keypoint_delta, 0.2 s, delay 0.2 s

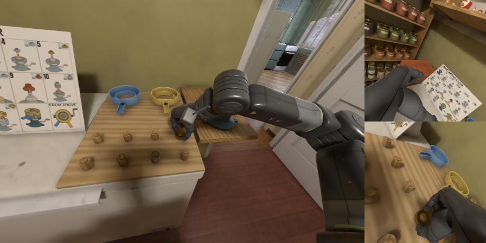R 23 300 294, -1 100 1, -70 -2 71, 18, tips 15 23 124, 15 68 125, 6 43 69, -10 40 61, -21 40 55. L -364 -95 -97, 6 46 88, 100 1 -8, 96, tips 15 12 123, 21 -106 124, 4 -106 125, -13 -107 122, -28 -104 102. Base. Head -20 24. Camera 328, 6 64 76, 99 -10 0

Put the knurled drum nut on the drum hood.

R501493500489500512510500490t501514497i502487497m500500495r500501496l500501497 L500500500500500500500500500 B500500500
